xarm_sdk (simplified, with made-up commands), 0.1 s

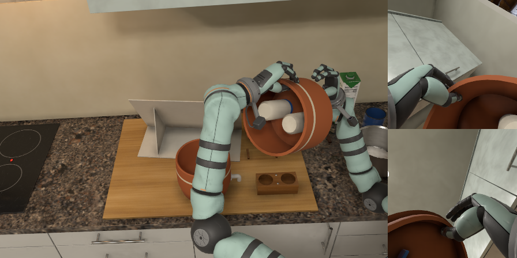R 458 -62 547, -7 94 34, 15 -33 93, 20, tips 11 20 104, 18 51 105, 4 54 103. L 447 25 592, 1 -83 -55, -10 55 -83, 0, tips 13 -30 105, 18 -42 105, 1 -43 104. Base. Camera -124 566 1127, 68 -32 -66, -48 -87 -7
right.set_servo_cartesian([458.3, -61.9, 546.8, 70.0, -6.7, -173.3])
right.set_gripper_position(207)
right.move_thumb(11.0, 20.3, 104.3)
right.move_index(17.7, 51.1, 104.8)
right.move_middle(4.3, 53.9, 103.1)
left.set_servo_cartesian([446.5, 25.1, 592.1, -123.7, -4.6, -176.3])
left.set_gripper_position(3)
left.move_thumb(12.7, -29.7, 104.7)
left.move_index(17.7, -41.8, 104.8)
left.move_middle(1.4, -43.4, 104.3)
base.move(0.0, 0.0, 0.0)

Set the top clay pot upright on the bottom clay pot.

right.set_servo_cartesian([457.1, -61.8, 547.4, 70.0, -6.7, -173.3])
right.set_gripper_position(277)
right.move_thumb(12.1, 19.0, 103.8)
right.move_index(17.6, 57.2, 104.8)
right.move_middle(3.3, 57.5, 104.8)
left.set_servo_cartesian([444.9, 26.4, 595.6, -123.9, -4.6, -176.3])
left.set_gripper_position(0)
left.move_thumb(18.9, -68.5, 81.4)
left.move_index(15.8, -21.0, 92.8)
left.move_middle(4.0, -34.0, 98.9)
base.move(-0.2, 0.1, 0.0)
